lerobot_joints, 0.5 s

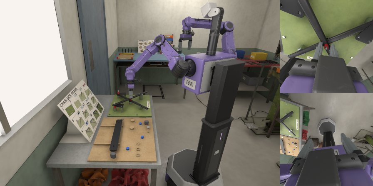R joints 151 24 72 99 2 -114 105, 357 -37 464, 0 0 -100, 0 -100 0, 94. L joints 124 -6 -40 108 72 -49 12, 421 453 89, 0 0 -100, 95 -32 0, 27. Torso joints 778. Base. Camera -743 992 702, 80 -43 -41, -47 -88 1
{"right_j1.pos": 150.6, "right_j2.pos": 24.0, "right_j3.pos": 72.0, "right_j4.pos": 99.2, "right_j5.pos": 2.4, "right_j6.pos": -114.0, "right_j7.pos": 105.1, "right_grip.pos": 100, "left_j1.pos": 123.5, "left_j2.pos": -6.1, "left_j3.pos": -40.0, "left_j4.pos": 107.5, "left_j5.pos": 72.2, "left_j6.pos": -49.2, "left_j7.pos": 12.4, "left_grip.pos": 29, "t1.pos": 778.2, "forward.pos": 0.0, "left.pos": 0.0, "turn_left.pos": 0.0}

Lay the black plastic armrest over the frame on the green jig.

{"right_j1.pos": 150.7, "right_j2.pos": 24.0, "right_j3.pos": 72.0, "right_j4.pos": 99.2, "right_j5.pos": 2.4, "right_j6.pos": -114.0, "right_j7.pos": 105.2, "right_grip.pos": 100, "left_j1.pos": 128.3, "left_j2.pos": -5.8, "left_j3.pos": -44.5, "left_j4.pos": 111.6, "left_j5.pos": 70.9, "left_j6.pos": -52.3, "left_j7.pos": 17.6, "left_grip.pos": 59, "t1.pos": 778.2, "forward.pos": 0.0, "left.pos": 0.0, "turn_left.pos": 0.0}
